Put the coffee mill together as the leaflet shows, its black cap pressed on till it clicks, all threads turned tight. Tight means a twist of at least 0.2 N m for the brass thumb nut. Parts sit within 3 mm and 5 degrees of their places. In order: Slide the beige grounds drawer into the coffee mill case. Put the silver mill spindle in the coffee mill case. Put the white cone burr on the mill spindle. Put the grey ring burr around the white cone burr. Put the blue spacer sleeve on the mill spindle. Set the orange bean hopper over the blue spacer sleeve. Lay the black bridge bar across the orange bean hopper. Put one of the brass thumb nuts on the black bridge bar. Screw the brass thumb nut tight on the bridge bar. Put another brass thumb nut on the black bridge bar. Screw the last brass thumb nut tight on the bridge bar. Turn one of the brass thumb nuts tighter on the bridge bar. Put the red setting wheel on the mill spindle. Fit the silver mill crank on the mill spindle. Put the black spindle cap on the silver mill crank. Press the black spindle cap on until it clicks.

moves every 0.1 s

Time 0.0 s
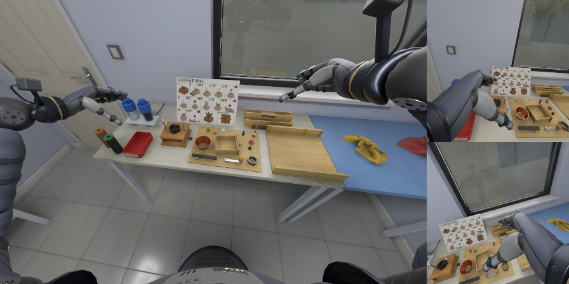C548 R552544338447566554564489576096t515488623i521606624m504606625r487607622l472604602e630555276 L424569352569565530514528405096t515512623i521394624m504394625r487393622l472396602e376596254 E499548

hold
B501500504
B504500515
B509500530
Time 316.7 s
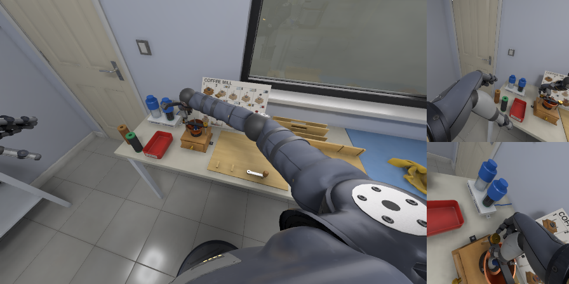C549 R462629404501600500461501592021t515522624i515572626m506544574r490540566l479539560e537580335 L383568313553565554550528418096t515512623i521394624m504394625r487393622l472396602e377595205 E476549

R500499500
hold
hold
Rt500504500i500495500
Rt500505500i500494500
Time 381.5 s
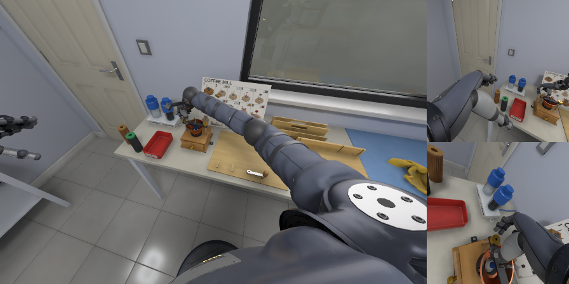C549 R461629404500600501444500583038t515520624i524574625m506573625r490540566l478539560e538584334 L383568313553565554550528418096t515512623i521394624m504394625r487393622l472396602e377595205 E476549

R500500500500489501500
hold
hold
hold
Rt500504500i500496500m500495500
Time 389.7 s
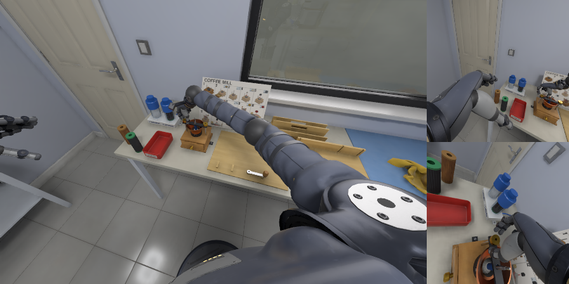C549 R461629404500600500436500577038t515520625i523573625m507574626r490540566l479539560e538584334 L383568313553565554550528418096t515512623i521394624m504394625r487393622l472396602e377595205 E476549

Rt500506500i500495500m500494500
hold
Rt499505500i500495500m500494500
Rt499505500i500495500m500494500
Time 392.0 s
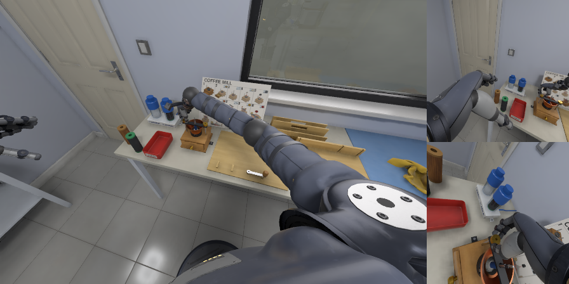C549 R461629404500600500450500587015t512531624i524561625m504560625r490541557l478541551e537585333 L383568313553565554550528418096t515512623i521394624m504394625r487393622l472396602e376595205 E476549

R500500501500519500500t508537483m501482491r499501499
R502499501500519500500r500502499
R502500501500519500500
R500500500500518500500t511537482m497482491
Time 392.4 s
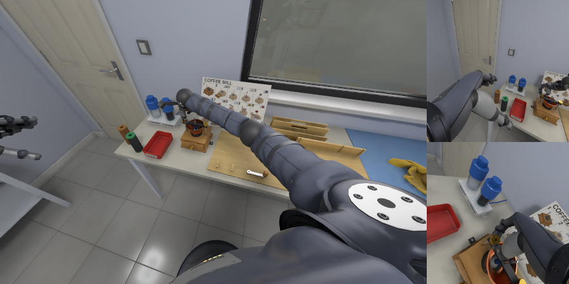C549 R461629404499600500477500597015t509531624i523560625m510561625r490543556l478542551e533584332 L383568313553565554550528418096t515512623i521394624m504394625r487393622l472396602e377595204 E476549

R500500499500518500500
R500500499500518499500t514534485i498485494m496483492
R500499500500512499500t516537483i498483493m496481491
Rt518536483m496480490
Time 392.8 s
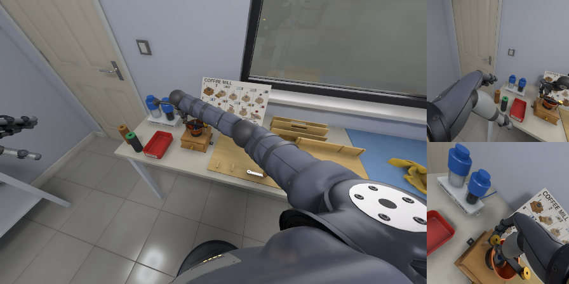C549 R461629404500600501500499600013t506532623i524559624m508561625r490543556l478542551e528583331 L383568313553565554550528418096t515512623i521394624m504394625r487393622l472396602e377595205 E476549

hold
Rt519536482
R497499500t517536482i495481492m502489494
hold
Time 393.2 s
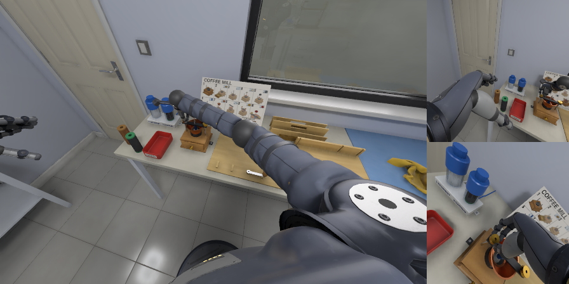C549 R461629404500600501500499600010t509533623i526561625m504555623r490543556l478542551e527584332 L383568313553565554550528418096t515512623i521394624m504394625r487393622l472396602e376595205 E476549

Rt517536482i495480491m502490495
R496499500
R499500500500500500500t516536482i494478490
L498501500
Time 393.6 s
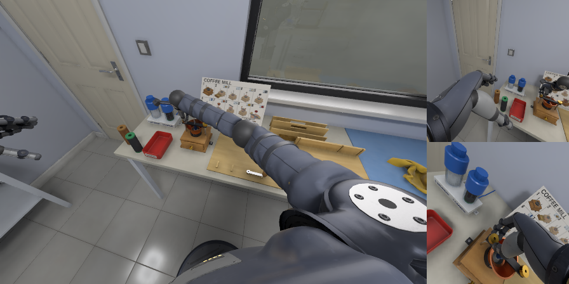C549 R461629404500600501501499600010t511533623i527561625m507555624r490543556l478542551e527584332 L383568313553565554550528418096t515512623i521394624m504394625r487393622l472396602e376595205 E476549

hold
Rt516536481
R500500500
hold
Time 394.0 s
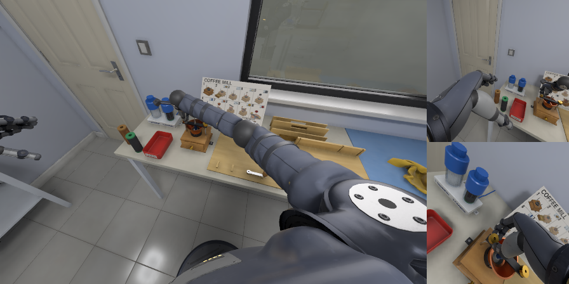C549 R462629404500600501500499600011t512533623i524563625m507555624r490543556l478542551e528584332 L383568313553565554550528418096t515512623i521394624m504394625r487393622l472396602e376595205 E476549

Rt517536481i496476489m499490495
Ri497476489m499496498
Rt512533484m499497498
Ri489474487
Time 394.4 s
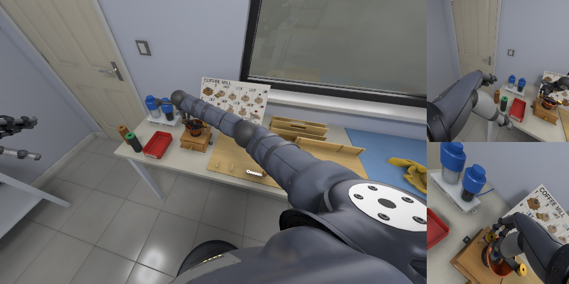C549 R463629404501600500502500600006t518534623i530562625m505547619r490543556l478542551e528584332 L383568313553565554550529418096t515512623i521394624m504394625r487393622l472396602e376595205 E476549

hold
R492500500t510534483i491475488 L497501500
Rt510527488i497480492
Rt505511497i499492498 L499501501
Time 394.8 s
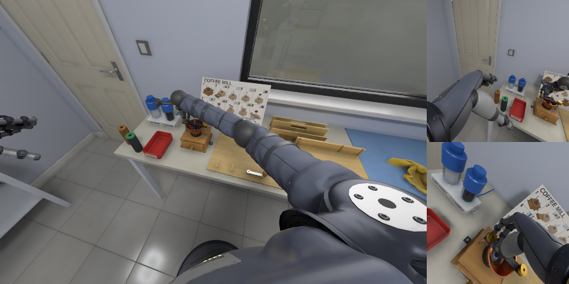C549 R463629404501600500502500600004t516534623i526562625m505544618r490543556l478542551e528584332 L383568313553565554550529418096t515512623i521394624m504394625r487393622l472396602e376595205 E476549

Rt500499500i499501500m500501500
Rt500498500i500502500m500503501
Rt502498500i501503500m500504501
Rt503498500i500504500m500505501
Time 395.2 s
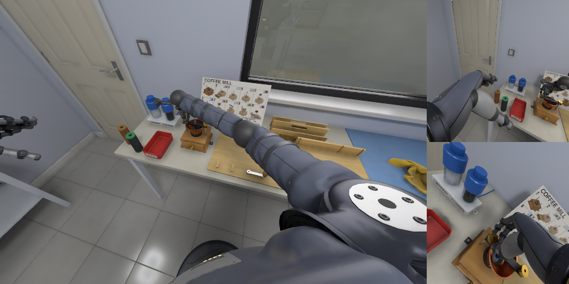C549 R463629404501600500501500600010t514530624i525565625m505545617r490543556l478542551e528584332 L383568313553565554550528418096t515512623i521394624m504394625r487393622l472396602e376595205 E476549

Rt503490500i500512500m500518505r500499502l500499501
Rt502488500i499510500m501529507r500498506l501498506
Rt500490500i499505500m501532508r500498504l500498504
Rt499497500i499499500m502528506r500498507
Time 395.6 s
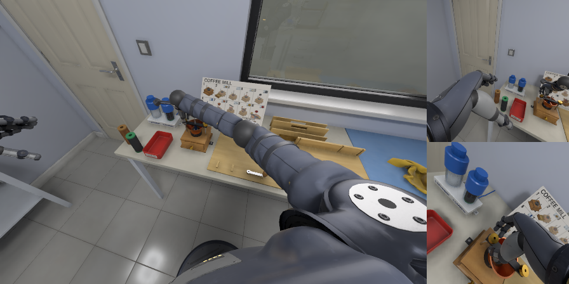C549 R462629404500600501501499600038t516519624i525575625m505570623r490541560l479540555e528584332 L383568313553565554550528418096t515512623i521394624m504394625r487393622l472396602e376595205 E476549

Rt499501501m501506502l501499503
Rm500497501r500499505l501499503
R502499500m500493500r500500502 L502499500
R502499500r500500501l500500502
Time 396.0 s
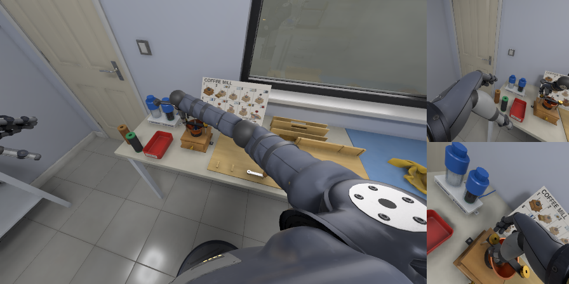C549 R462629404500600501501499600039t515520625i524573625m506575625r490540565l479539558e528584332 L383568313553565554550528418096t515512623i521394624m504394625r487393622l472396602e376595205 E476549

R500500500 L499500500
hold
hold
R498499499500492501500l500500501
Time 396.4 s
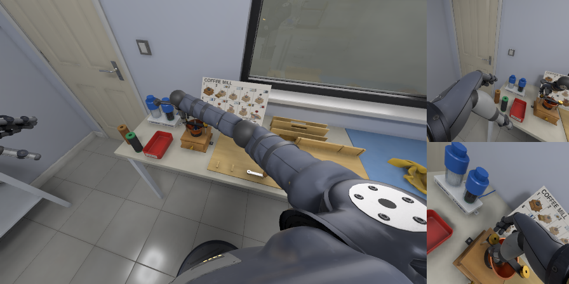C549 R462629404501600500501500600038t515520625i524573625m506573625r490540566l479539559e528584332 L383568313553565554550528418096t515512623i521394624m504394625r487393622l472396602e377595205 E476549

R496498499500484501500
R497499500500482500500
R499500500500482500500
R500500500500482500500
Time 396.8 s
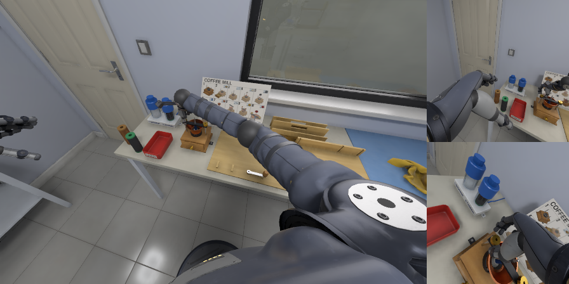C549 R461629404500600500475500597038t515520625i524573625m506573625r490540566l479539560e533585332 L383568313553565554550528418096t515512623i521394624m504394625r487393622l472396602e377595205 E476549

R500500500500481500500
R500500500500481500500
R500500500500482501500
R500499500500482501500
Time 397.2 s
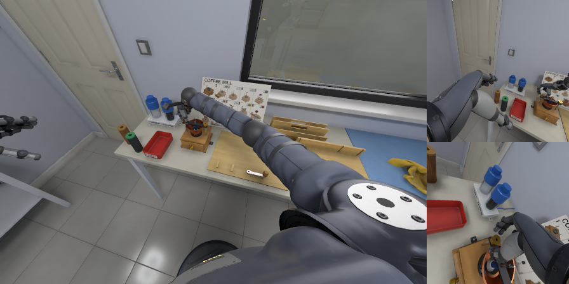C549 R461629404500600501452500588038t515520625i524573625m506573625r490540566l479539560e536585333 L383568313553565554550528418096t515512623i521394624m504394625r487393622l472396602e377595205 E476549

R501499500500483500500
R500499500500490500500
R500500500
hold
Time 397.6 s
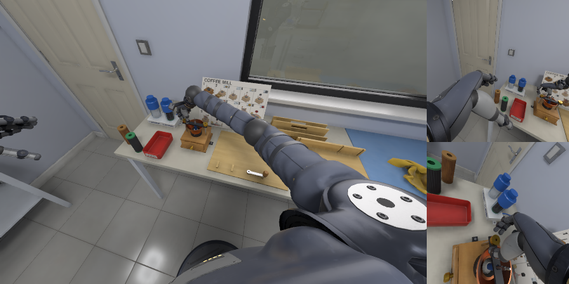C549 R461629404500600500436499577038t515520625i524573625m506573625r490540566l479539560e538585333 L383568313553565554550528418096t515512623i521394624m504394625r487393622l472396602e377595205 E476549

R500500500500500500500t500505500i500496500m500496500
Rt500506500i500495500m500495500
Rt500506500
Rt500505500i500495500m500495500
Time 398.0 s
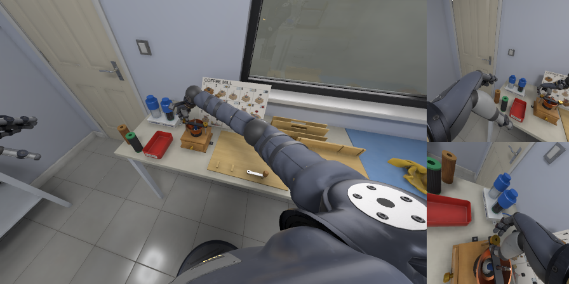C549 R461629404500600500436499577028t516526625i524568625m506569625r490540566l479539560e537585333 L383568313553565554550528418096t515512623i521394624m504394625r487393622l472396602e377595205 E476549

Rt499505500i500495500m500495500
Rt499505500i500495500m500495500
Rt500500499i500495500m500495500
Ri500495500m500495500
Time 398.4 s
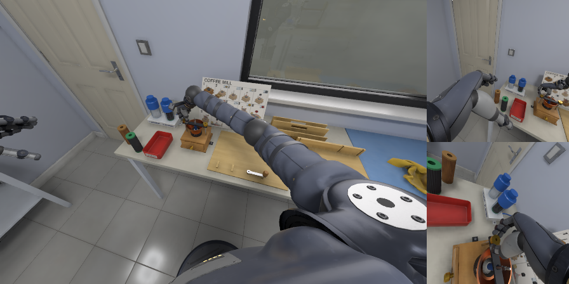C549 R461629404500600500436499577021t515527625i524562625m506564626r490540566l479539560e537585334 L383568313553565554550528418096t515512623i521394624m504394625r487393622l472396602e377595205 E476549

Ri500495500m499500500
Rt500502500i499500500m500499500
R501500499t501517496i498494498m500493497r500500499l500501499
Rt503528490i498489495m500487494r500500497l501500497
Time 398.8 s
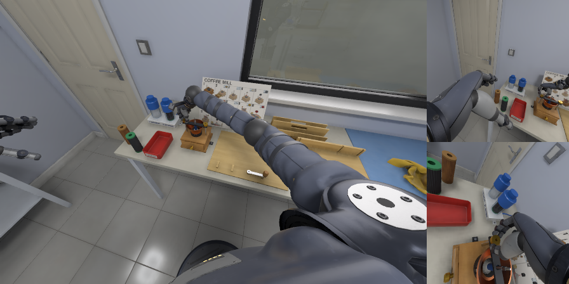C549 R461629404500600500436499577018t515529624i524561625m507563625r490540565l478539559e538585334 L383568313553565554550528418096t515512623i521394624m504394625r487393622l472396602e377595205 E476549

Rt502524492i498489496m499488495l501501497
Rt502526490i498487495m499486494r500500497
Rr500500497l501500497
Rl500500498
Rr500500497l500500498
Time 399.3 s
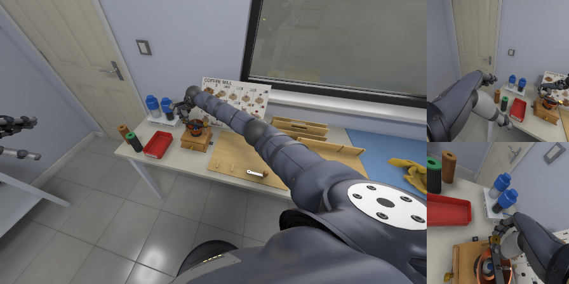C549 R461629404500600500436499577016t515530624i524560625m506562625r490540561l479539555e538585333 L383568313553565554550528418096t515512623i521394624m504394625r487393622l472396602e377595205 E476549

Rt502527490r500500497l500500498
hold
R500500500500501500500t503528489i497486495m499485493r500501498l500501498
R500500500500507500500t503529488l500501498
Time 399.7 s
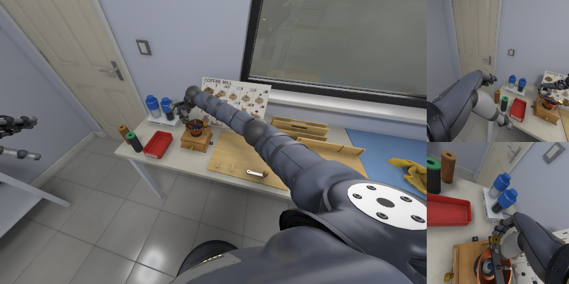C549 R461629404500600501438499578016t515530624i524560625m506562625r491540558l479540553e538585333 L383568313553565554550528418096t515512623i521394624m504394625r487393622l472396602e377595205 E476549

R499500500500515500500t503530488
R499500500500518500500t503530487i497485494m500484492r499501499l500501499
R499500500500518500500t505532486i497485494
R499500501500519500500t508536484i496483493m499481491r499501499l500501499e491496500
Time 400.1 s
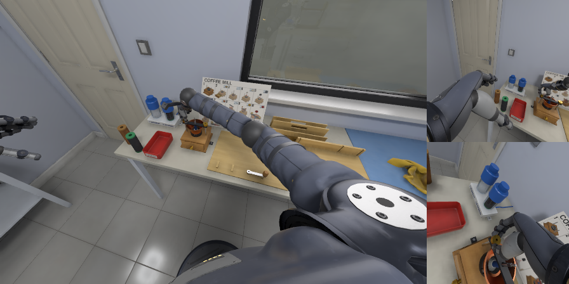C549 R460629404500600500460499592015t511530624i524559625m507563625r490541557l478541551e535586333 L383568313553565554550528418096t515512623i521394624m504394625r487393622l472396602e377595205 E476549

R499500500500519500500t509536483i496484493m498481490r500501499
R499500501500518500500t511536483r500502499
R500500501499518500500t514536483m499480490
R500499501500519499500
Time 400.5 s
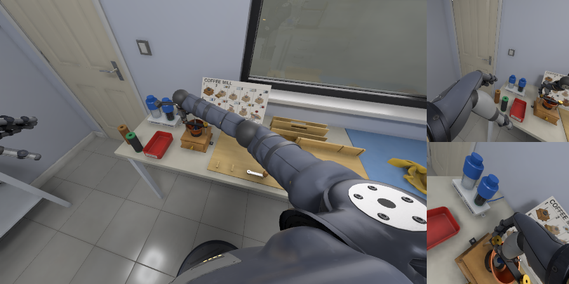C549 R460629404499600500487500599013t505531623i523557624m506563625r490543556l478542551e531584332 L383568313553565554550528418096t515512623i521394624m504394625r487393622l472396602e377595205 E476549

R500499501500518499500t518536483
R501499501500512500500t521536483i498487494
hold
Rt524536483i497489495m500479489
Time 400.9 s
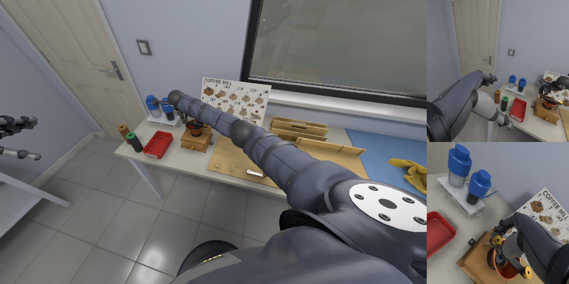C549 R460629404500600500500500600012t504532622i525555623m506563625r490543556l478542551e526583331 L383568313553565554550528418096t515512623i521394624m504394625r487393622l472396602e377595205 E476549

hold
Rt524536483i496488495m498478489
Rt522537482i496484493m494479489
hold
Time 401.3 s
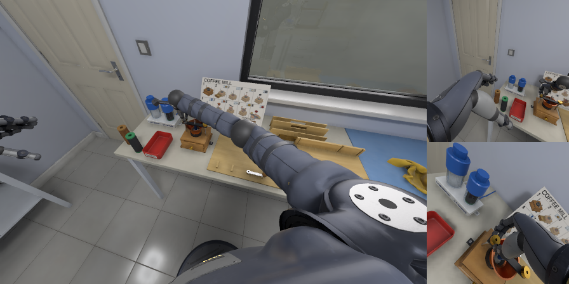C549 R461629404500600500501500600013t509531623i523560625m503557623r490543556l478542551e526583331 L383568313553565554550528418096t515512623i521394624m504394625r487393622l472396602e376595205 E476549

Rt522537481i496482492m499482490
Ri497480491m504495497
hold
R490499499500499501500t516537481i498478490m500494497 L498501500
